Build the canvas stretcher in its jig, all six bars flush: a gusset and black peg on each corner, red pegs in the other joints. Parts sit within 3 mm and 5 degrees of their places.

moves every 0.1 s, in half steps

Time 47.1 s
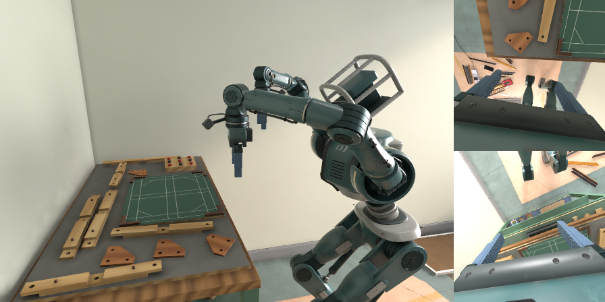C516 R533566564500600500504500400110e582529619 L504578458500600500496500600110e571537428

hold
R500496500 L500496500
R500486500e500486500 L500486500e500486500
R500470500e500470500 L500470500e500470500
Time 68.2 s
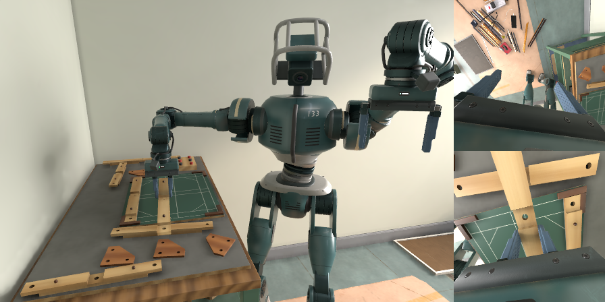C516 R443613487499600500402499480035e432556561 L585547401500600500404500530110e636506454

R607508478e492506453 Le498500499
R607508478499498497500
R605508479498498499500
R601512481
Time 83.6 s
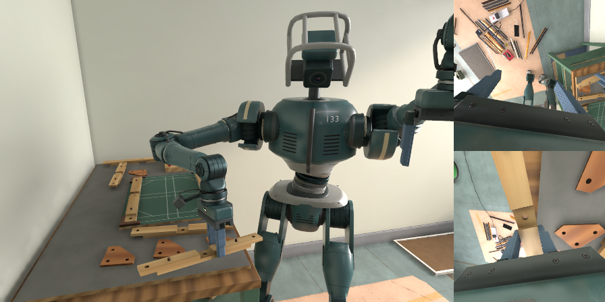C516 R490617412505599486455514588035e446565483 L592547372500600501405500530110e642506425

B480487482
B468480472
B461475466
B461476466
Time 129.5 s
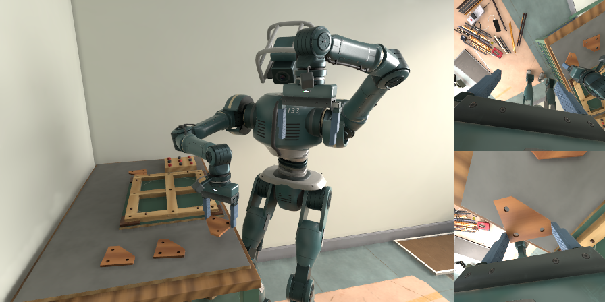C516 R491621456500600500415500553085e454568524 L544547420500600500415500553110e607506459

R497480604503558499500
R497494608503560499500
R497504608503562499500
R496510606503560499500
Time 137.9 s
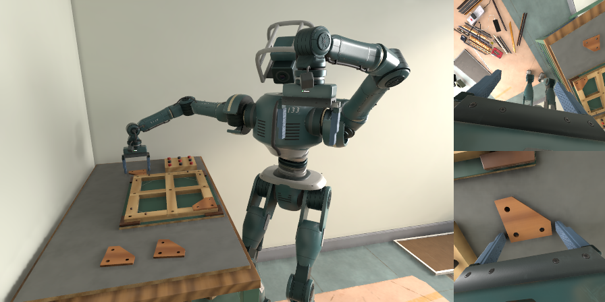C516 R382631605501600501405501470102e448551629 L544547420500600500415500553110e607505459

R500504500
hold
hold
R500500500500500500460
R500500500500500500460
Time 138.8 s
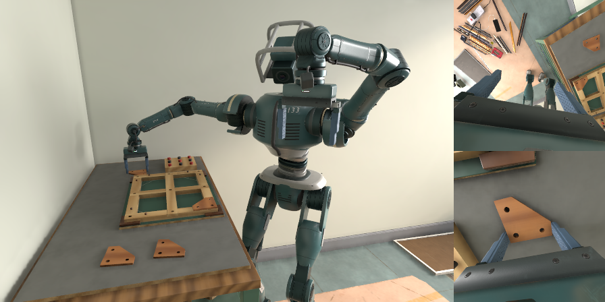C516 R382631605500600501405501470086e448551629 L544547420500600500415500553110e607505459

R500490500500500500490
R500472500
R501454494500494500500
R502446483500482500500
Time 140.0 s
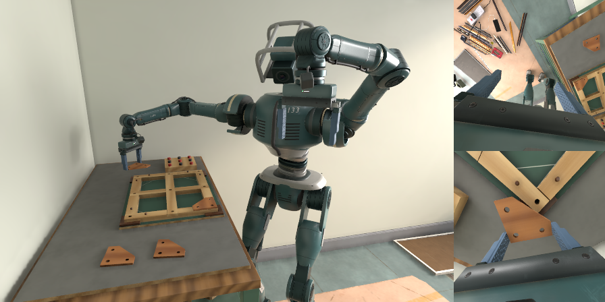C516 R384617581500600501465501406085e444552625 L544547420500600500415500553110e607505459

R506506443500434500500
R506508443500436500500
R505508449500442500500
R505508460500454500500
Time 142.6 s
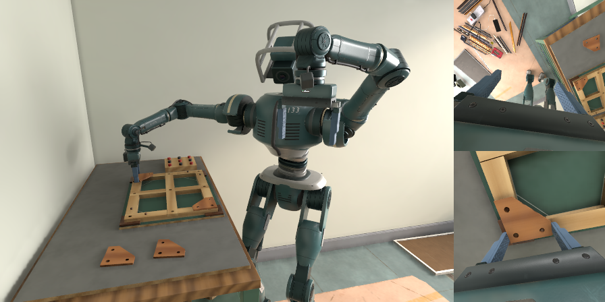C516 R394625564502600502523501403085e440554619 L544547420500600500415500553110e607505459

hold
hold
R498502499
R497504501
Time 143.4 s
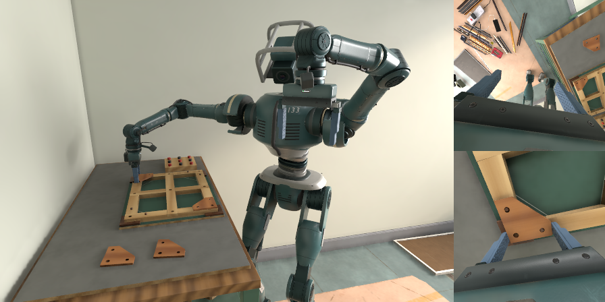C516 R394625564500600501522501402091e441554620 L544547420500600500415500553110e607505459

hold
hold
R499496497
R499486497
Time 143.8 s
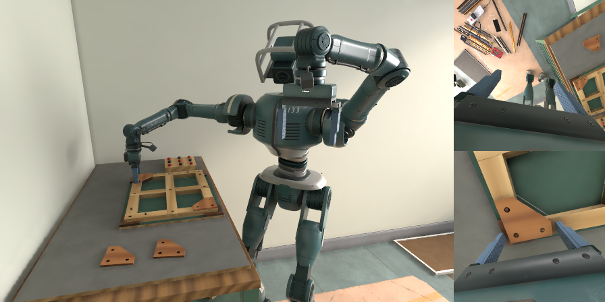C516 R394625564500600501522501402102e441554620 L544547420500600500415500553110e607505459

R499476488
R496468471502504501500
R493470447500510500500
R489474423500514500500
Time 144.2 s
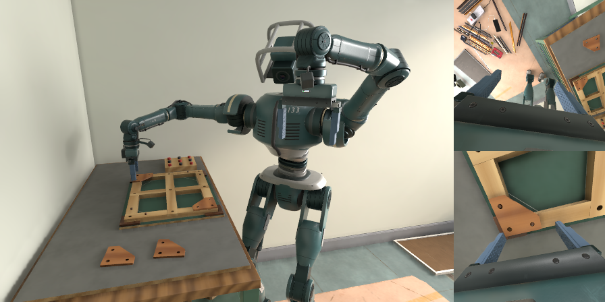C516 R393619558500600501518501402102e439555616 L544547420500600500415500553110e607505459

R488480407500516500500
R488488404500516500500e470516422
R488494404500518500500e473508415
R488498404499518502500e479508413
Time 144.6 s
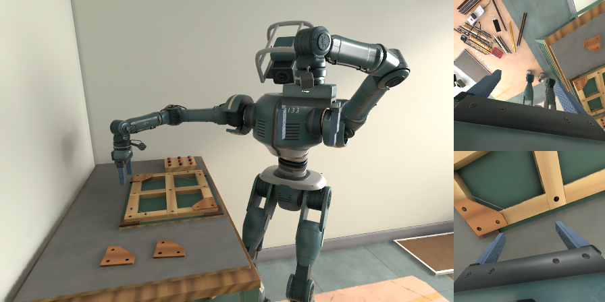C516 R390616537501600501506501400102e432559599 L544547420500600500415500553110e607506459

R490502403499518502500e482512406
R488506402500518500500
R488508407500518500500
R488510411499516502500
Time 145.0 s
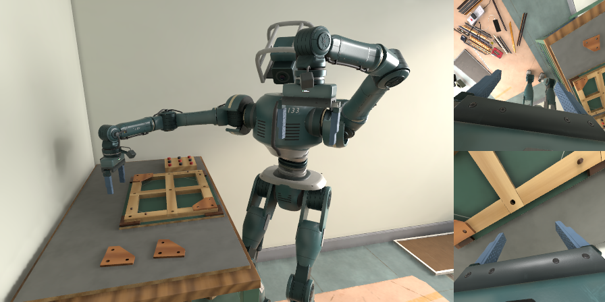C516 R388617516501600502492502400102e430561577 L544547420500600500415500553110e607506459

R490508426499512502500
R492506445500510500500
R496504467
R498502486499502502500
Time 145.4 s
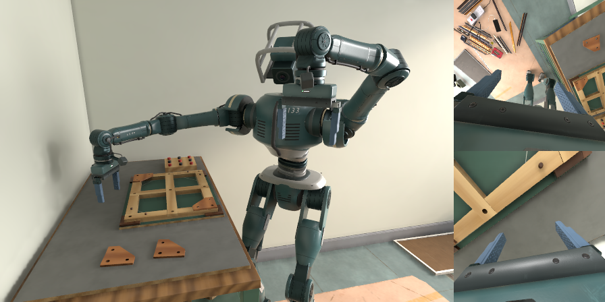C516 R386619504501600502485502401102e432562562 L544547420500600500415500553110e607506459

hold
hold
hold
B503502504
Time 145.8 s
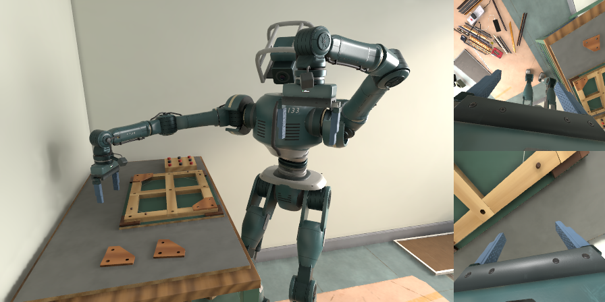C516 R386619503500600501484501401102e432562562 L544547420500600500415500553110e607506459

B511509517
B521518534
B530525549
B536529557
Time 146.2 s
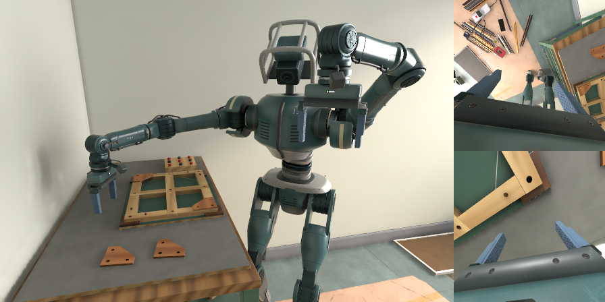C516 R393619478500600501493501400102e433562540 L558547409500600500411500545110e617506453

B537530559
B533527553
B525522541
B515513524
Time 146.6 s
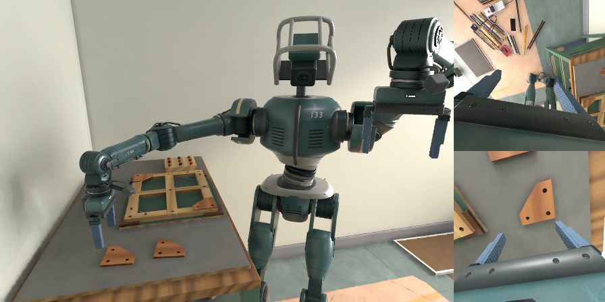C516 R412619433500600502509502400102e441562501 L586547391500600501405500530110e637506445

hold
hold
hold
hold
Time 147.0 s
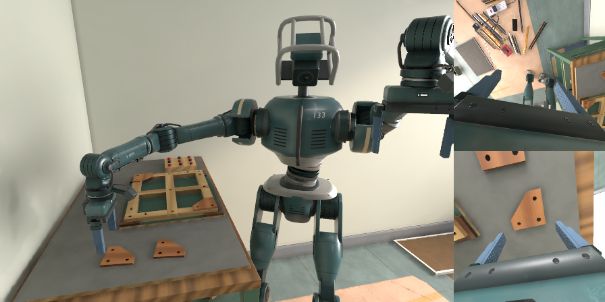C516 R413619430500600501510501401102e442562499 L587546391500600500404500529110e638506444

hold
hold
hold
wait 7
R499498502
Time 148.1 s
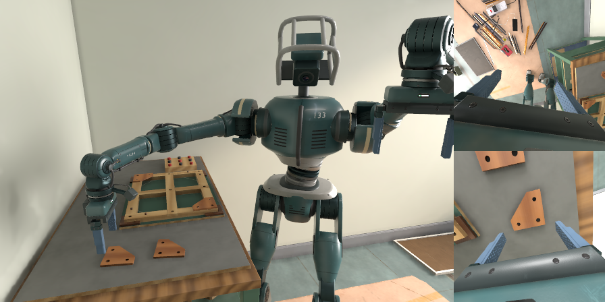C516 R413619430500600501511501401102e442562499 L588547391500600500404500529110e638506444

hold
R500500500
hold
R500504500
R501524503
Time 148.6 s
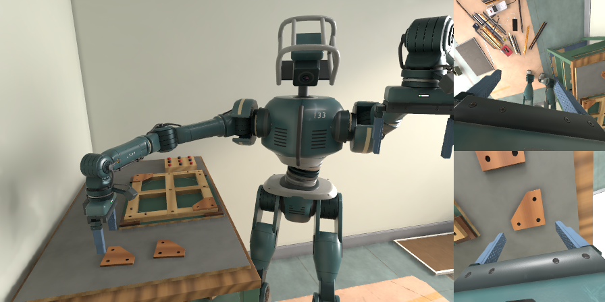C516 R413619430500600501511501401102e442562499 L588547391500600500404500529110e638506444

R499546506
R499552506
R498546504
R500534500
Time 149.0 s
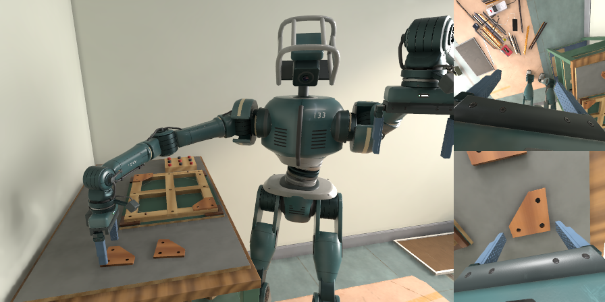C516 R413628431500600501511501401102e442566499 L588547391500600500404500529110e638506444

R500526500500502500500
R501514498
hold
hold
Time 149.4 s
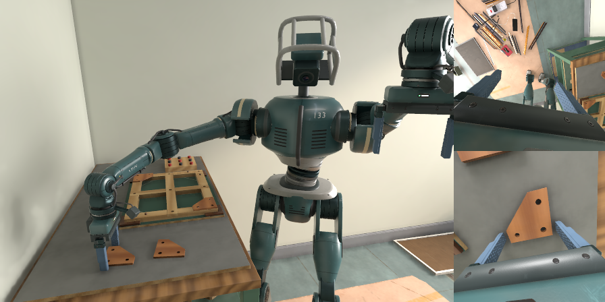C516 R413632431500600501510501400102e443568499 L588547391500600500404500529110e638506444

R500500500500500500460
R500500500500500500460
R499500502500500500460
R499500502500500500460
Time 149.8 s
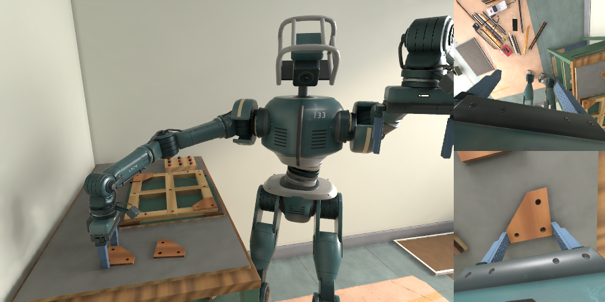C516 R413632431500600501510501400086e443568499 L588547391500600500404500529110e638506444

R500500500500500500490
R500500500500500500490
R500496500500500500490
R500480500
R501460503
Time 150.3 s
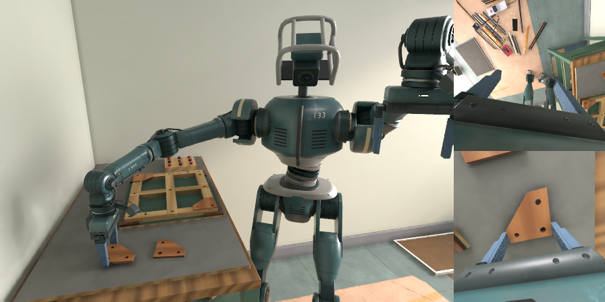C516 R413631431500600501510501400085e442567499 L588547391500600501404500529110e638506444

R496448521500498500500
R492442543500496500500
R488452572500494500500
R485464593501494498500
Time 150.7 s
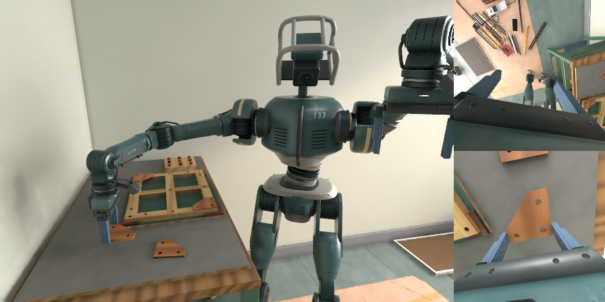C516 R411619443499600501513501401085e437562510 L588547391500600501404500529110e638506444

R484482604501494498500
R483494606501492498500
R483504606501492498500
R485510602500492500500
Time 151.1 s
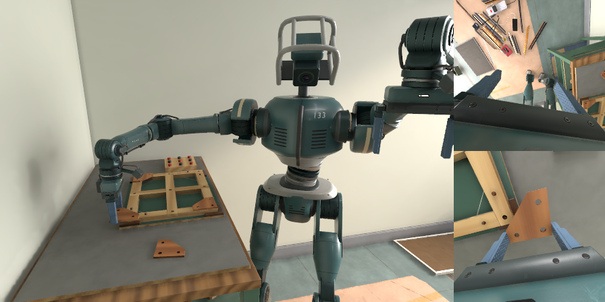C516 R407617465500600501518501402085e433560533 L588547391500600501404500529110e638506444

R487512585500494500500
R489512566501496498500
R494510539
R497506519502498501500
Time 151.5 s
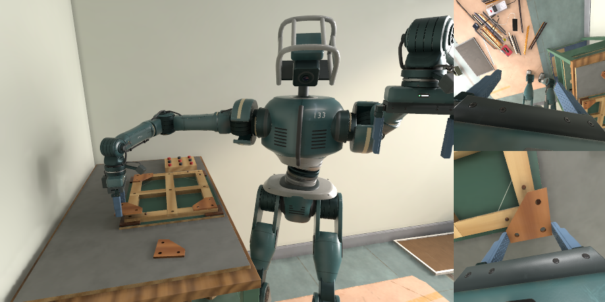C516 R406620478500600501521501402085e434557546 L588547391500600501404500529110e638506444

hold
R499500502500500500500
hold
hold
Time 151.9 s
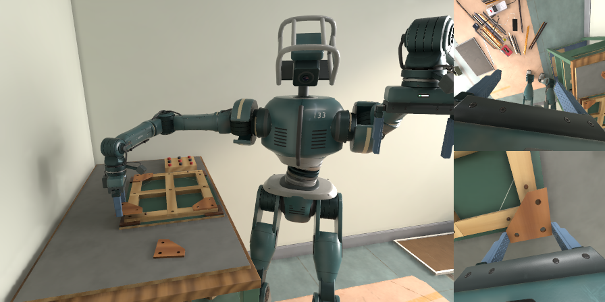C516 R406620478500600501522501402085e434557547 L588547391500600500404500529110e638506444

hold
R513504511500500496500
R525510521501502489500
R526514524502502487500
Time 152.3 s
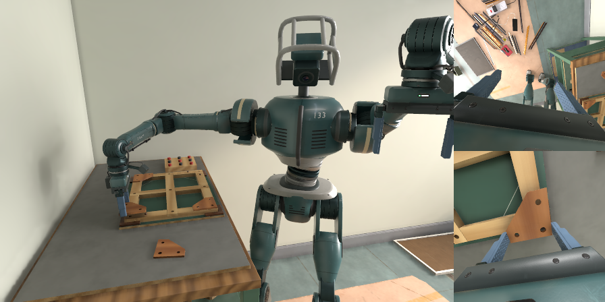C516 R409621481505600501521500402085e434557549 L588547391500600500404500529110e638506444

R521514520504500488500
R514512512
R506510505
R501510503
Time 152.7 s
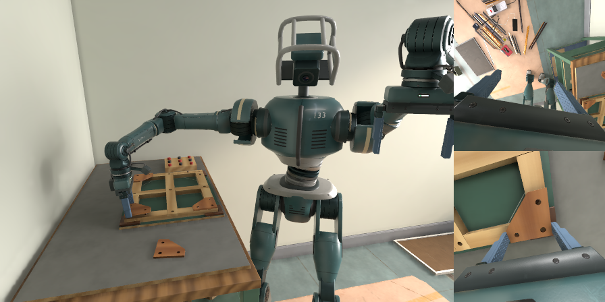C516 R411623483509600503521501402085e435556551 L588547391500600500404500529110e638506444

R500508500
R500506500
R500504500498500504500
R500502500498500508500
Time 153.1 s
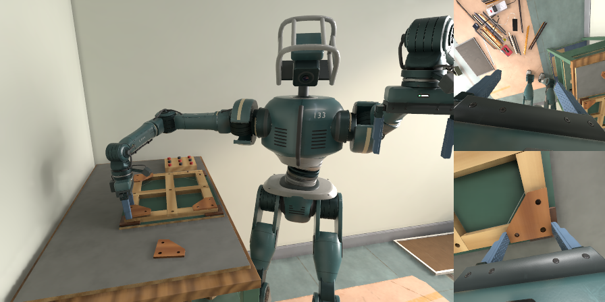C516 R411625483507600502521501402085e435556551 L588547391500600501404500529110e638506444

R500500500497500510500
R501500503497500510500
R504500504498498508500
hold
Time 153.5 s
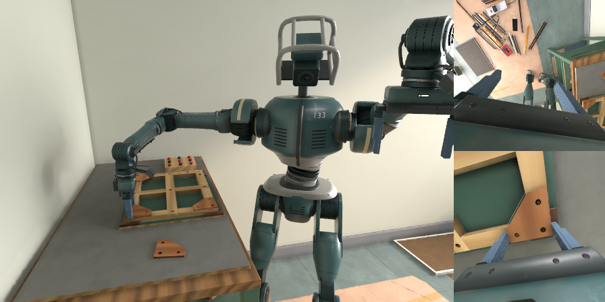C516 R412625484500600501522501402085e435555553 L588547391500600501404500529110e638506444

R500502500
hold
R499502497
R499502497
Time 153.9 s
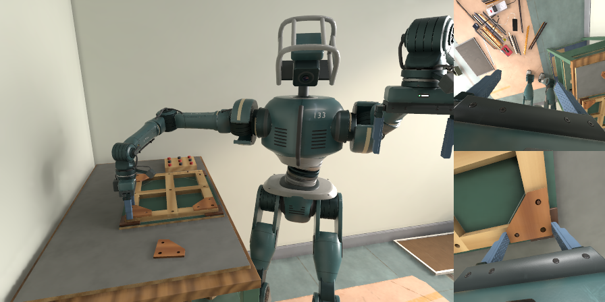C516 R412625484500600501522501402085e435556553 L588547391500600500404500529110e638506444

hold
hold
R498502499500500500517
hold
R500502500
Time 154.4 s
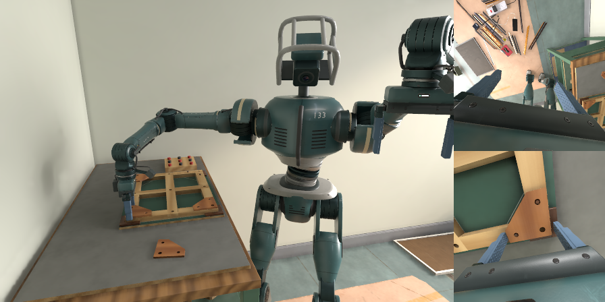C516 R411625483500600501522501402095e435556553 L588547391500600500404500529110e638506444

hold
R501496503
R499486502
R507476490
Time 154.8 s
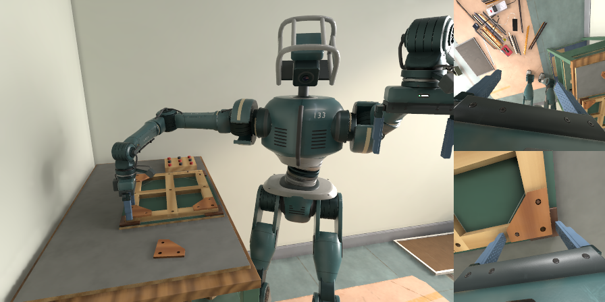C516 R412625484500600501522501402102e435556553 L588547391500600501404500529110e638506444

R519468476500502500500
R536468455500504500500
R552474437500506500500
R559482427500508500500
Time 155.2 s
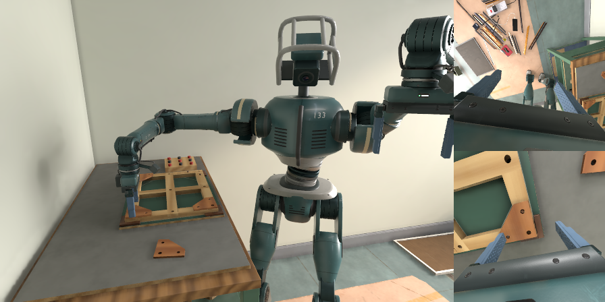C516 R419618474500600501519501402102e434557547 L588547391500600500404500529110e638506444

R564488422500510500500
R564494420500510500500e496512428
R564500422500508500500
R562504421500508500500
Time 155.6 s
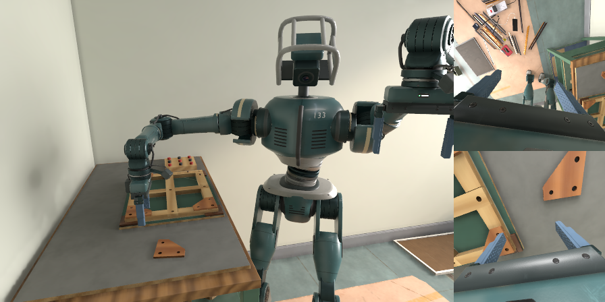C516 R432616457500600501512501401102e433560532 L588547391500600500404500529110e638506444

R564508422500508500500
R558508429500508500500
R549508442498506499500
R534506459498504499500
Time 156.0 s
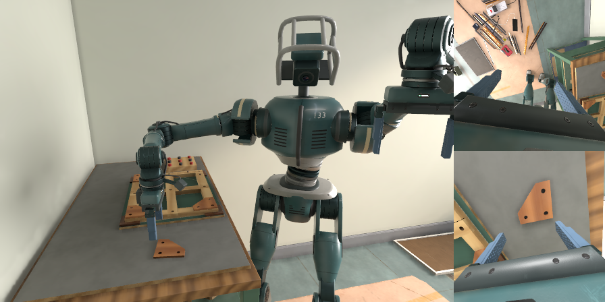C516 R445618442500600501506501400102e436564516 L588547390500600500404500529110e638506444

R518504478500502500500
R507502490
hold
hold
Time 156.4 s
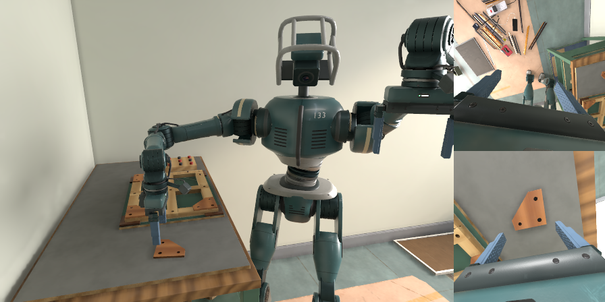C516 R447619439500600501506501400102e437564512 L588547391500600500404500529110e638506444

hold
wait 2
R500526500
R500550500
R500554500
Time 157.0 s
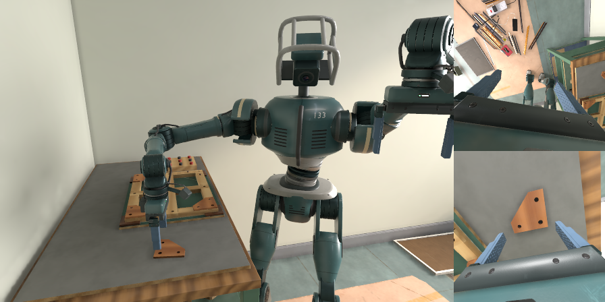C516 R448624439500600501506501400102e437566512 L588547391500600500404500529110e638506444

R500544500
R500534500
R499526502
R499514502
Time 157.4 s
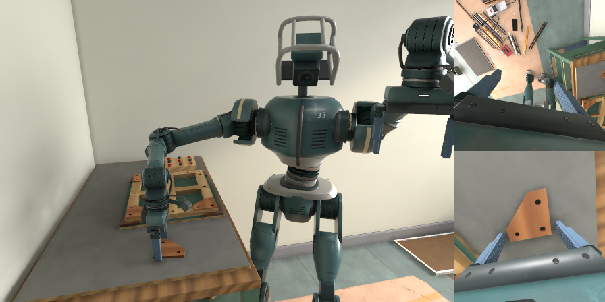C516 R448631439500600501506501400102e437569512 L588547391500600500404500529110e638506444

R500504500
hold
hold
R500500500500500500460
R500500500500500500460
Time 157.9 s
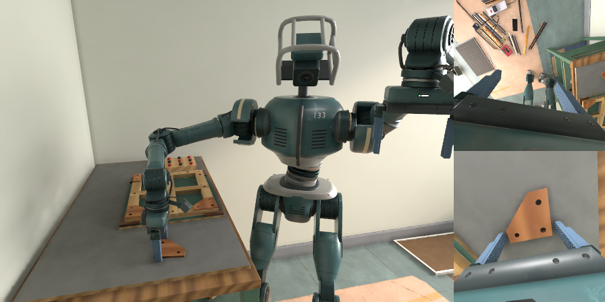C516 R448632439500600501506501400097e437569512 L588547391500600500404500529110e638506444

R500500500500500500460
R500500500500500500460
R500500500500500500490
R500500500500500500490
R500490500500500500490
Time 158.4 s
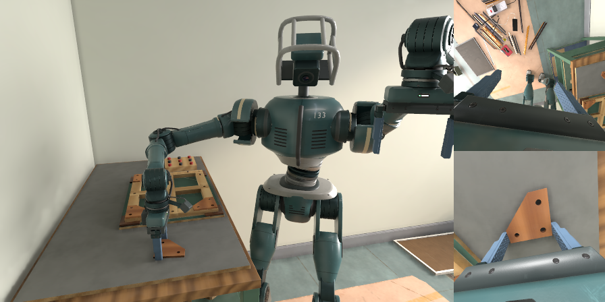C516 R448632439500600501506501400086e437569512 L588547391500600500404500529110e638506444

R500470500
R498454508500508500500
R498444526500522500500
R497446546500538500500
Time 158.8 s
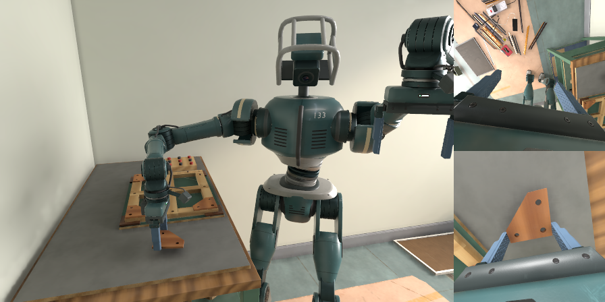C516 R447624441500600501498501400085e436566515 L588547390500600501404500529110e638506444

R495458564500554500500
R495472578500566500500
R495484582501572498500
R495490582501576498500
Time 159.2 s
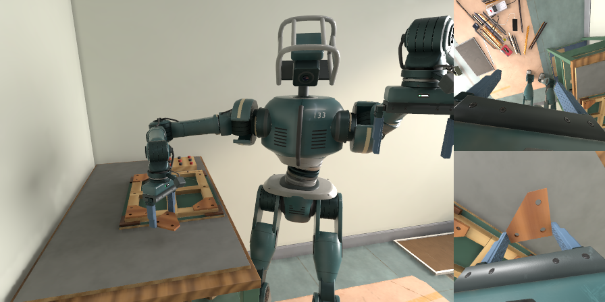C516 R446617455499600500460500409085e433562531 L588547391500600501404500529110e638506444

R495494582501578498500
R495498582500578500500
R495500582500576500500
R495502582501576498500
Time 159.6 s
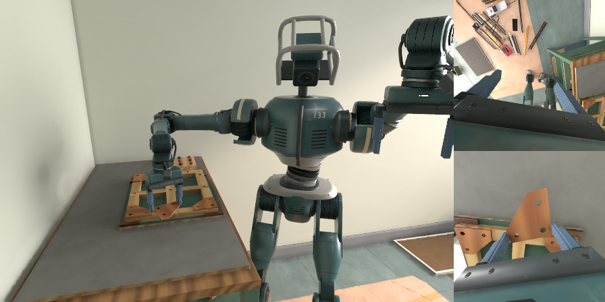C516 R445616475500600500412500452085e434556549 L588547391500600501404500529110e638506444

R495502582501578498500
R495504582502578501500e525474580
R495506582502576501500e532474579
R495508578500572500500e537478579
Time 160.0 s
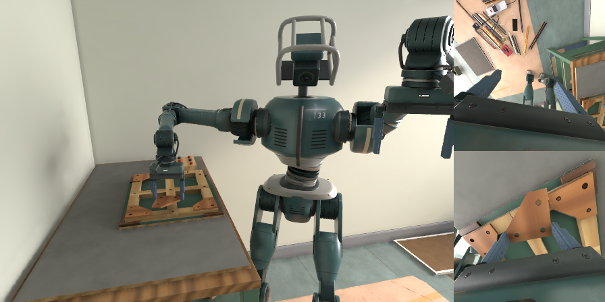C516 R444616493499600501400499508085e440550567 L588547391500600501404500529110e638506444

R495510578501570498500e541474574
R495508564500558500500
R496506547500542500500
R497502528500526500500
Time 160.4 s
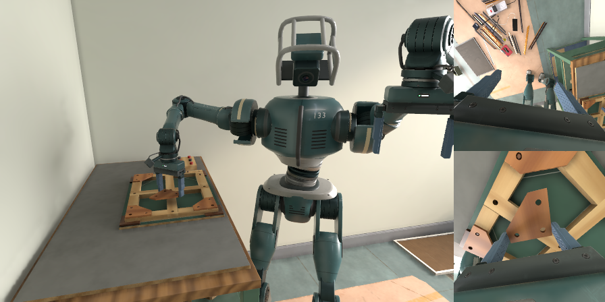C516 R443618507500600501413499549085e448545580 L588547391500600501404500529110e638506444

R499500511
hold
R500500500500500500500
hold
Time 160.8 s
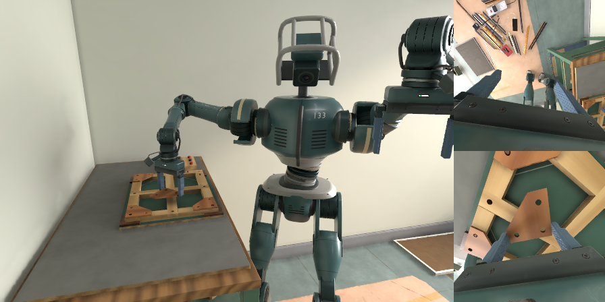C516 R443618509500600501416499554085e449545581 L588547391500600501404500529110e638506444

B500500497
B501501489
B502503478
B503505467
